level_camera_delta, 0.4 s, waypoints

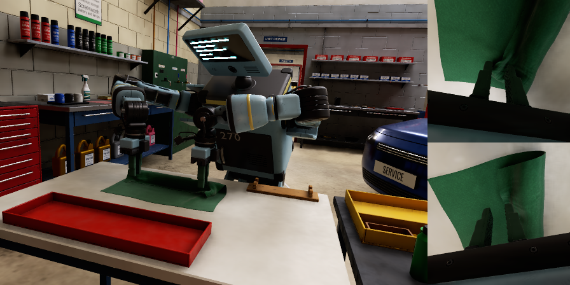R -253 304 972, 0 100 1, 31 -1 95, 20. L -17 303 895, 0 100 2, 31 -1 95, 20. Base. Camera 354, 1 19 98, 100 -6 0

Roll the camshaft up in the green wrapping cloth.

R505488557520500494500 L529489545520501494500 B500500500
